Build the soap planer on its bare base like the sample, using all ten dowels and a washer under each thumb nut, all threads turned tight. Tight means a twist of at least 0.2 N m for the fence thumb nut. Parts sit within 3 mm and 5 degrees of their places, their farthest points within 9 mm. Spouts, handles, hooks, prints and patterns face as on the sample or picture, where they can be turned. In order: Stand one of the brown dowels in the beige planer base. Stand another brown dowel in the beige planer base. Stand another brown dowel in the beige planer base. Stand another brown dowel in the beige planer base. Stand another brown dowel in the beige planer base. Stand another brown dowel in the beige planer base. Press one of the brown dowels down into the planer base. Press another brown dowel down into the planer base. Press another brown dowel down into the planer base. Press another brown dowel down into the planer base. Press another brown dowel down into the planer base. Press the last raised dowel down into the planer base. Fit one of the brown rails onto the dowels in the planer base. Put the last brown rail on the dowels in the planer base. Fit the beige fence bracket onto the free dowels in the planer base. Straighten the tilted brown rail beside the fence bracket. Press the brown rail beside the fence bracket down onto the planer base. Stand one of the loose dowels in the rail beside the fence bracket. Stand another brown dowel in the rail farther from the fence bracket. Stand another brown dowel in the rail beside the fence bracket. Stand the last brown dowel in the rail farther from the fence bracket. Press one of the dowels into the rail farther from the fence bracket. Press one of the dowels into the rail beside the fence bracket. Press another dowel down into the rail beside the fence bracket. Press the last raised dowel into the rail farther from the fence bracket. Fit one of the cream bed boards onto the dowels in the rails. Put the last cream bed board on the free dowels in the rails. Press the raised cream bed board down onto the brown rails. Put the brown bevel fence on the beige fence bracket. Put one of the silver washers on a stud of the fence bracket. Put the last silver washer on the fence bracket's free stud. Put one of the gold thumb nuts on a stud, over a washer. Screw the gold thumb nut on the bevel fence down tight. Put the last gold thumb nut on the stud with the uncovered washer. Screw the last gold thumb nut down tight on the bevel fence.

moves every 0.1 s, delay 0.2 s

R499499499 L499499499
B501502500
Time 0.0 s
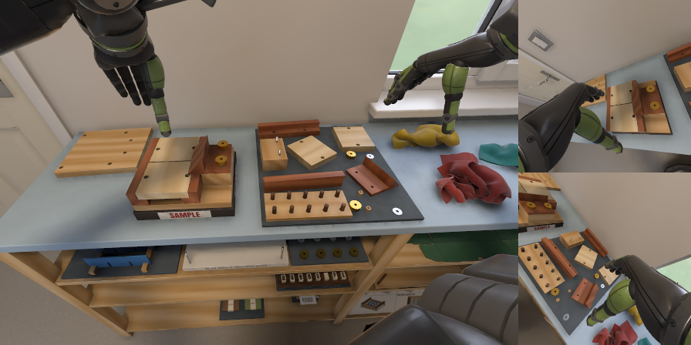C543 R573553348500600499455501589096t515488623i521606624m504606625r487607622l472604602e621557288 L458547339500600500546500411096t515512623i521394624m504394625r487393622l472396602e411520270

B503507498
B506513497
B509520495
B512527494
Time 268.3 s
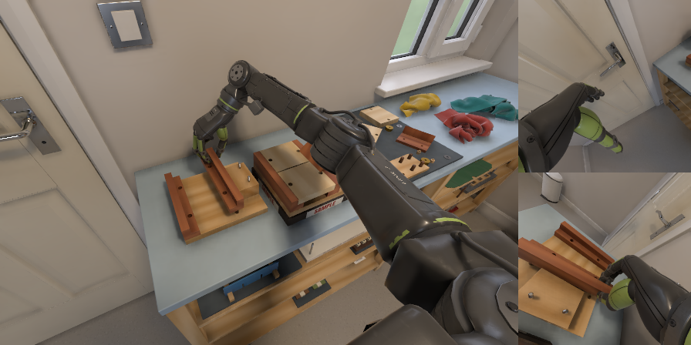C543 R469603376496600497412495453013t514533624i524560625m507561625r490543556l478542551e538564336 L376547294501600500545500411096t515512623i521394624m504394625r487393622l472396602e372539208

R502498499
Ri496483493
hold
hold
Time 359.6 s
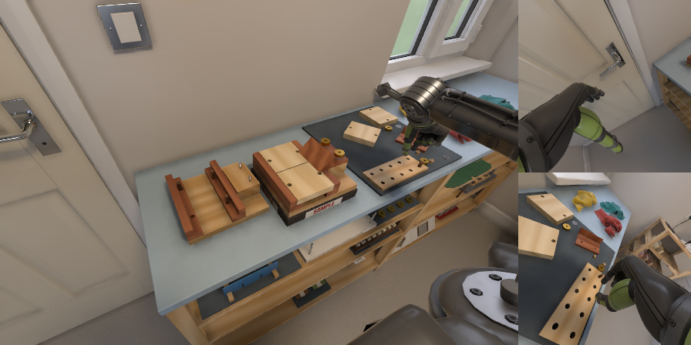C543 R613604385506600501589494545010t515529624i515564625m507544574r490540566l479539559e615554301 L376548294501600500545500411096t515512623i521394624m504394625r487393622l472396602e372539209

R522514506501508500500
R512512503500505500500
R505508501
R500504500
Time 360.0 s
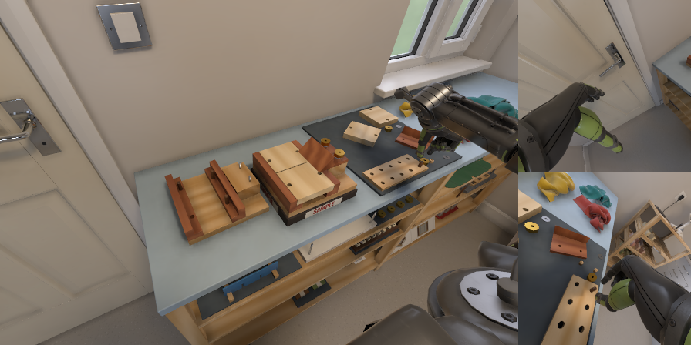C543 R627611388506600501595494530010t515529624i515564625m507544574r490540566l479539559e612558304 L376548294501600500545500411096t515512623i521394624m504394625r487393622l472396602e371539209

hold
hold
hold
hold
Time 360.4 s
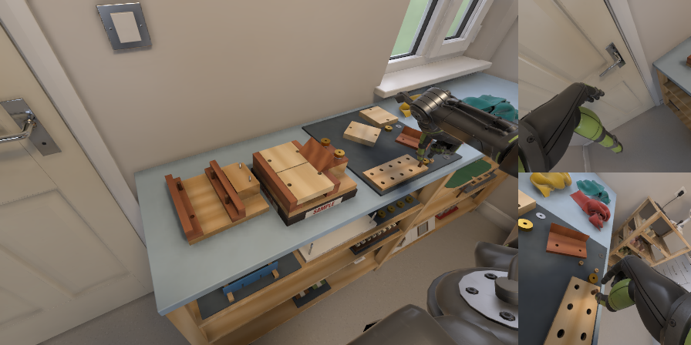C543 R627613389506600501595494530010t515529624i515564625m507544574r490540566l479539559e612558305 L376548294501600500545500411096t515512623i521394624m504394625r487393622l472396602e372539209

hold
R499498498
R498498498
hold
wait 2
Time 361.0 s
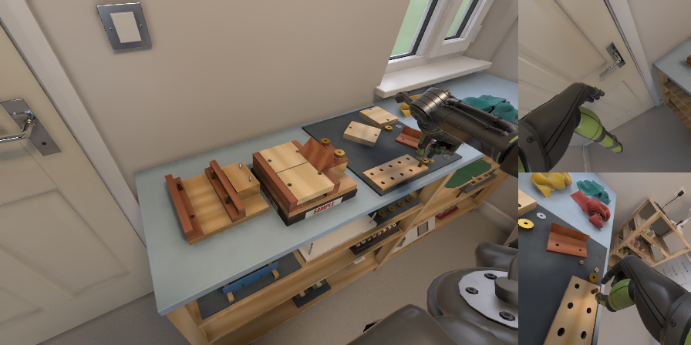C543 R627612389506600501595494530010t515529624i515564625m507544574r490540566l479539559e612558304 L376548294501600500545500411096t515512623i521394624m504394625r487393622l472396602e372539209

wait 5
R500500499
R500503499501500500500
R500506499
R500507499
R499507499
R499507499
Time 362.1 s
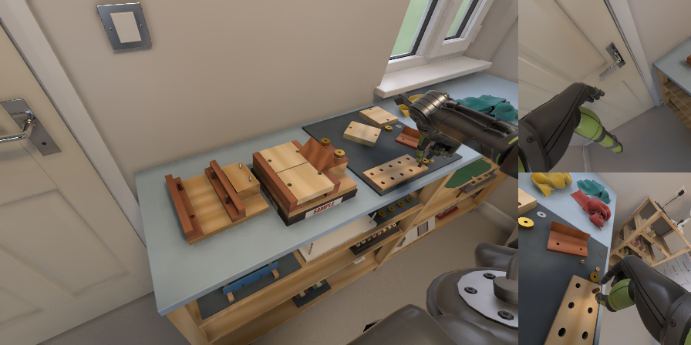C543 R627615389506600501595494530010t515529624i515564625m507544574r490540566l479539559e612558304 L376548294501600500545500411096t515512623i521394624m504394625r487393622l472396602e372539209

R500505499
R500503499
hold
hold
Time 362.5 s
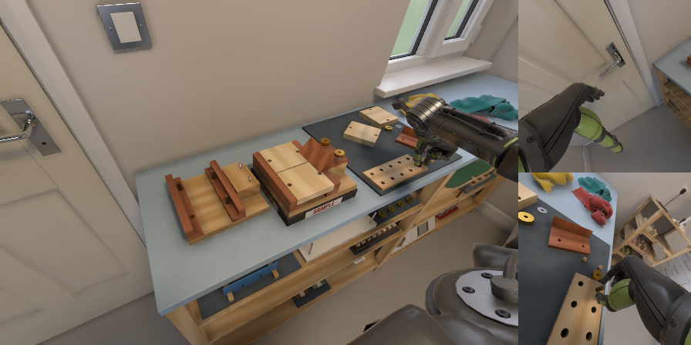C543 R627618389506600501595494530010t515529624i515564625m507544574r490540566l479539559e612559305 L376548294501600500545500411096t515512623i521394624m504394625r487393622l472396602e372539209

hold
Rt500505500i500496500
hold
Rt500505500i500496500
Rt500502500
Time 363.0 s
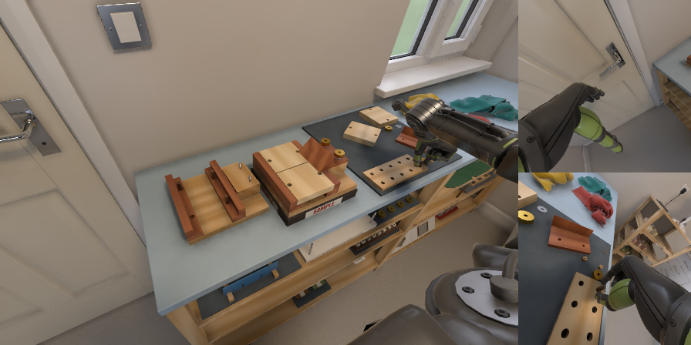C543 R627618389506600501595494530004t515533624i515561625m507544574r490540566l479539559e612559305 L376548294501600500545500411096t515512623i521394624m504394625r487393622l472396602e372539209

Rt500504499i500496499m500500498r500500498l500500498
Rt500501500i500498500m499500500r499500500l500501500
Rt500503499i500497499m500500498r500500499l500500499
Rm500500497r500501498l500501498
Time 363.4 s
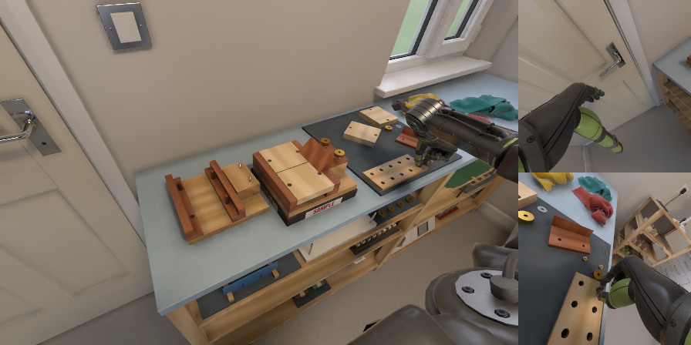C543 R627618389506600501595494530001t515535624i516558625m506544573r490540565l479539558e612559305 L376548294501600500545500411096t515512623i521394624m504394625r487393622l472396602e372539209

Rt500504499i500497499r500500497
Rm500500497r500500497l500500498
Rr500500498l500500498
Rt501503499m500500498
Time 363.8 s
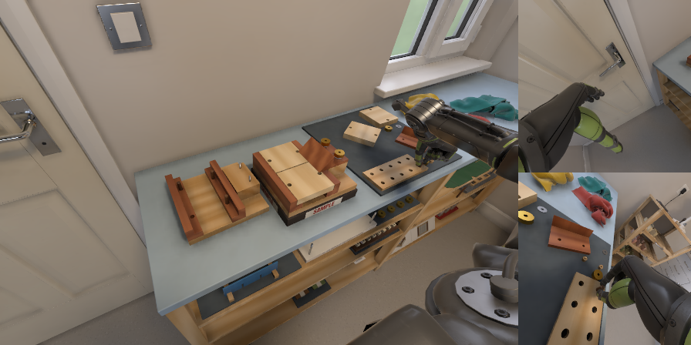C543 R627618389506600501595494530000t515536624i516558625m507544570r490540562l479540556e612559305 L376548294501600500545500411096t515512623i521394624m504394625r487393622l472396602e372539209

hold
R500496499
R500492499
R498486499500499500500
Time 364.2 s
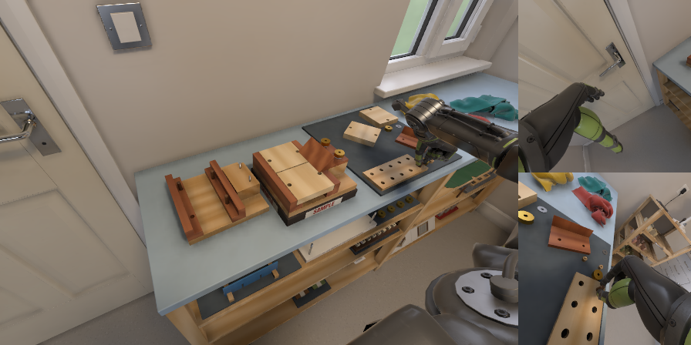C543 R627618389506600501595494530000t515536624i516558625m507544569r490541561l478540555e612559305 L376548294501600500545500411096t515512623i521394624m504394625r487393622l472396602e372539209

R494480497500498500500
R485477494500496500500
R471477490500491500500
R460478487500488500500
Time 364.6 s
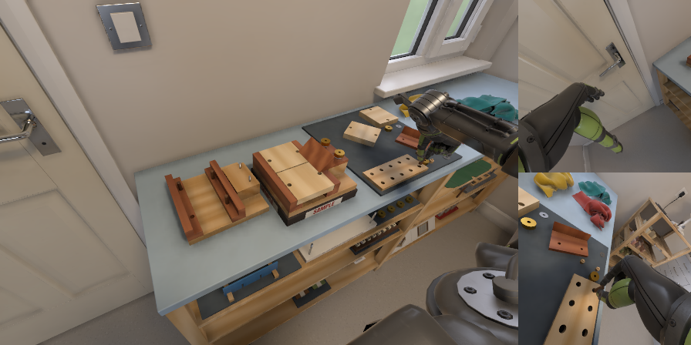C543 R624611388506600501594494533000t515536624i516558625m507544569r490541561l478540555e613557303 L376548294501600500545500411096t515512623i521394624m504394625r487393622l472396602e371539209

R453478484500486500500
R451478484500485500500
R450478484500485500500
R450478484500485501500
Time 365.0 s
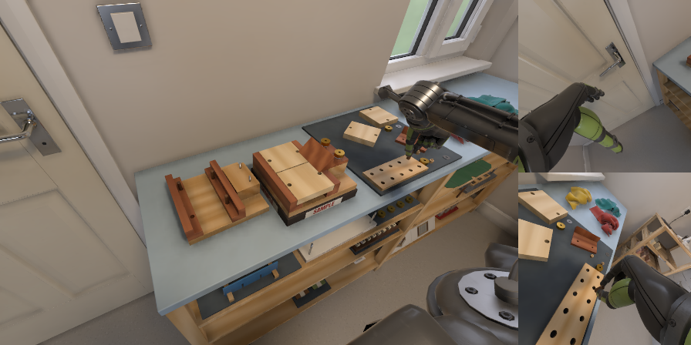C543 R605602382507600503586493551000t515536624i516558625m507544569r490541561l478540555e616553299 L376548294501600500545500411096t515512623i521394624m504394625r487393622l472396602e372539209

R450478483499485501500
R450477484499485501500
R450478484500485500500
R450478484500485500500e492504514
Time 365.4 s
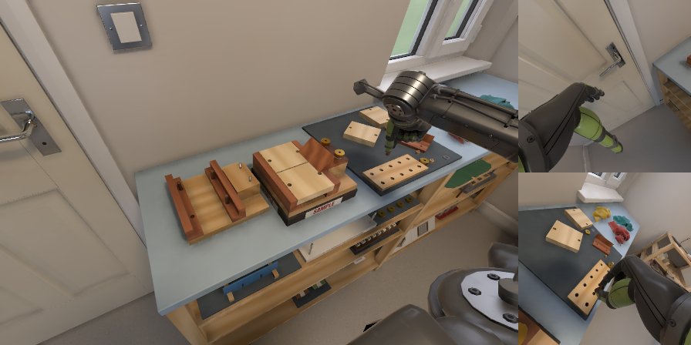C543 R584592375505600504572493569000t515536624i516558625m507544569r490541561l478540555e616553300 L376548294501600500545500411096t515512623i521394624m504394625r487393622l472396602e372539209

R450479484499484500500e489503517 Le501498499
R450481484499484501500
R449483484500484501500
R449488483500485500500
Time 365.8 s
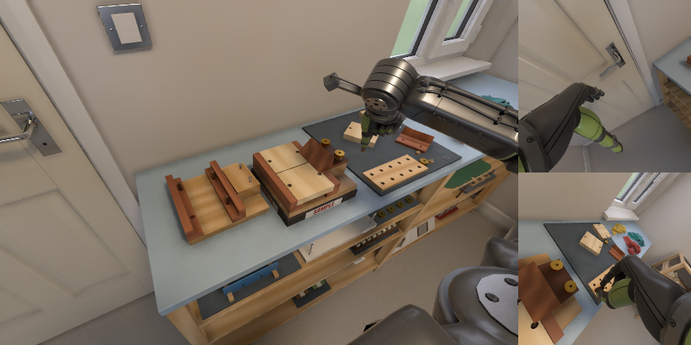C543 R562583368504600505554493584000t515536624i516558625m507544569r490541561l478540555e611554306 L376548294501600500546500411096t515512623i521394624m504394625r487393622l472396602e372538208

R448494483500484500500
R447499483500484500500
R447504483500484501500
R448508483499484501500e472503522
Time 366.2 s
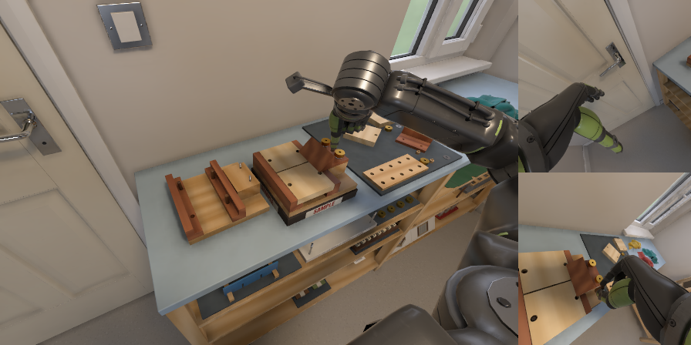C543 R539581361503600506533493594000t515536624i516558625m507544569r490541561l478540555e601558317 L376548294501600500545500411096t515512623i521394624m504394625r487393622l472396602e372538208

R449510483499484500500e471500521
R448511483500484500500e470497520
R449513483500484501500e468499518 Le500501502
R449512484500484501500e466503517
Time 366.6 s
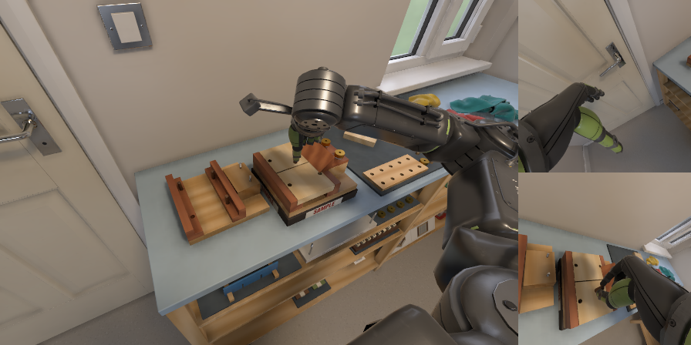C543 R516586354502600506509494599000t515536624i516558625m507544569r490541561l478540555e588559327 L376548294501600500545500411096t515512623i521394624m504394625r487393622l472396602e372539208

R450513484500484500500e463507516
R449512484500484500500
R449512483500484501500
R450512483500484501500
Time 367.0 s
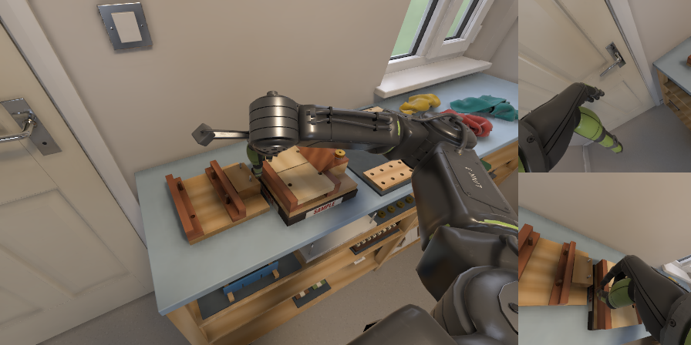C543 R494591347500600506486494599000t515536624i516558625m507544569r490541561l478540555e572560334 L376548294501600500546500411096t515512623i521394624m504394625r487393622l472396602e372539208

R450513484501485501500
R452513485501485501500e464506504
R457511486500486500500
R466510488500489500500
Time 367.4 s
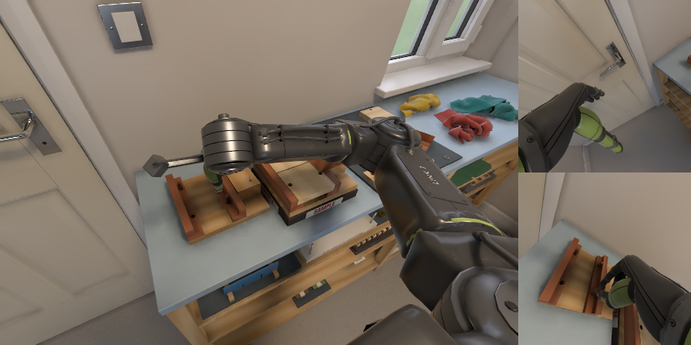C543 R472597340498600507463493593000t515536624i516558625m507544569r490541561l478540555e555564337 L376548294501600500545500411096t515512623i521394624m504394625r487393622l472396602e372539208

R476513491500492501500
R487512495
R496509499500498501500
R500505500
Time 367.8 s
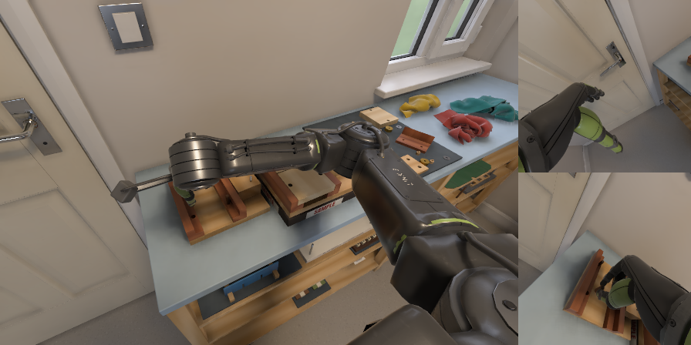C543 R460603336497600506452493588000t515536624i516558625m507544569r490541561l478540555e546567337 L376548294501600500546500411096t515512623i521394624m504394625r487393622l472396602e372539208

hold
hold
hold
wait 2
R503499500
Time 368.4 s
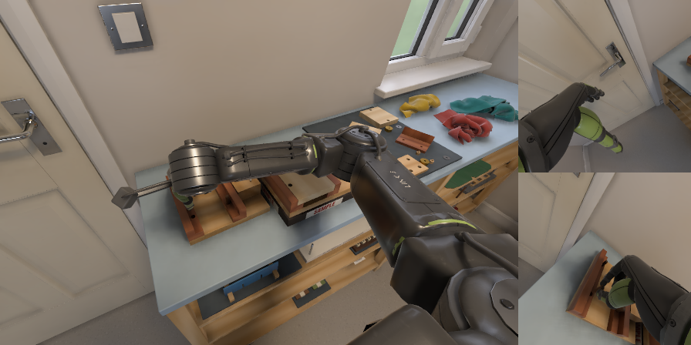C543 R460604336497600506451493587000t515536624i516558625m507544569r490541561l478540555e547568336 L376548294501600500545500411096t515512623i521394624m504394625r487393622l472396602e372539208

hold
hold
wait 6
R502501499501500501500
R502502499
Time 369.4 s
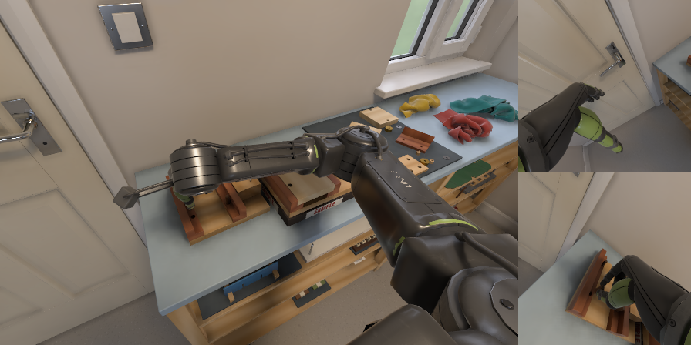C543 R460604337497600506451493587000t515536624i516558625m507544569r490541561l478540555e547568336 L376548294501600500545500411096t515512623i521394624m504394625r487393622l472396602e372539208

R502504499
R501506499
R501507500
R501507500
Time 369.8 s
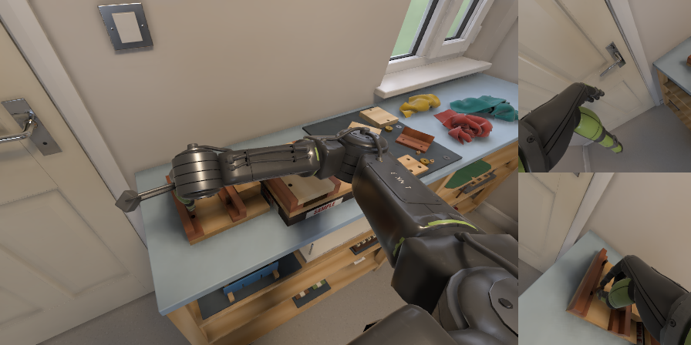C543 R460606336496600507451492587000t515536624i516558625m507544569r490541561l478540555e547570336 L376548294501600500545500411096t515512623i521394624m504394625r487393622l472396602e372539208

R502507500
R502507499
R501506499
R501506500
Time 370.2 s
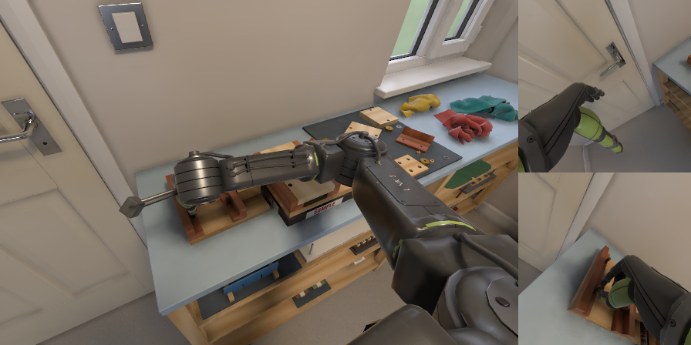C543 R461610336496600507451492587000t515536624i516558625m507544569r490541561l478540555e548572336 L376548294501600500545500411096t515512623i521394624m504394625r487393622l472396602e372539208

R501505500
R501503500
hold
R501501499
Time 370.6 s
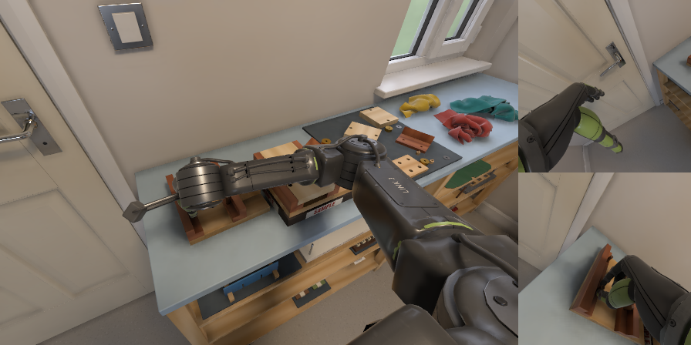C543 R460612336496600507451492587000t515536624i516558625m507544569r490541561l478540555e548573335 L376548294501600500545500411096t515512623i521394624m504394625r487393622l472396602e372539208

hold
Rt500502500i501496499r500501499
Rt500501500i501497499
R502499500i500499500r500499500
